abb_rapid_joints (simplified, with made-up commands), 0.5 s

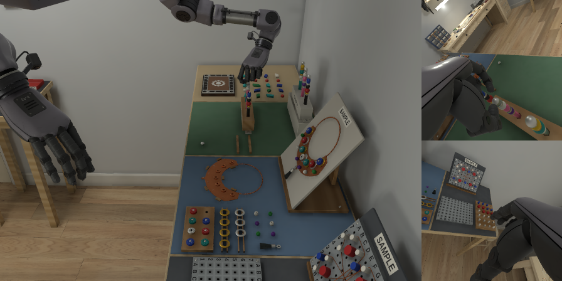R joints -17 71 133 38 -62 46, 430 -399 373, 0 0 -100, 100 0 0, 96, tips 15 -12 123, 26 105 124, 5 106 125, -16 106 122, -40 102 103. L joints 21 37 60 70 -103 -112, 404 482 157, -1 -3 -100, 13 99 -3, 11, tips 15 -28 108, 23 -65 109, 5 -43 74, -11 -40 66, -27 -38 59. Torso joints 783. Base. Camera 942 -742 777, -42 72 -55, 87 49 -1
T_ROB_R: MoveAbsJ [-17.4,70.7,132.7,38.5,-62.2,46.3], v10, fine, tool0;
T_ROB_R: g_MoveTo 96.0;
T_ROB_R: Set_thumb [15.0,-12.0,123.1];
T_ROB_R: Set_index [25.9,105.4,124.4];
T_ROB_R: Set_middle [5.0,106.3,125.3];
T_ROB_R: Set_ring [-16.1,106.2,121.7];
T_ROB_R: Set_little [-39.7,102.0,103.2];
T_ROB_L: MoveAbsJ [21.0,37.4,59.8,70.1,-103.0,-112.2], v10, fine, tool0;
T_ROB_L: g_MoveTo 11.2;
T_ROB_L: Set_thumb [15.5,-27.8,108.1];
T_ROB_L: Set_index [22.5,-64.7,109.4];
T_ROB_L: Set_middle [5.0,-43.4,73.9];
T_ROB_L: Set_ring [-11.3,-40.0,65.8];
T_ROB_L: Set_little [-27.0,-37.6,59.2];
Set_torso [783.2];
Set_base [0.0,0.0,0.0];

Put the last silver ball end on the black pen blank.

T_ROB_R: MoveAbsJ [-17.6,71.0,132.7,38.5,-61.9,46.6], v10, fine, tool0;
T_ROB_L: MoveAbsJ [8.0,38.7,79.8,77.2,-94.0,-94.0], v200, fine, tool0;
T_ROB_L: g_MoveTo 11.4;
T_ROB_L: Set_thumb [15.4,-27.9,108.1];
T_ROB_L: Set_index [21.9,-64.1,109.3];
T_ROB_L: Set_middle [5.0,-43.5,73.7];
T_ROB_L: Set_ring [-11.5,-39.8,65.3];
T_ROB_L: Set_little [-27.4,-37.7,58.4];
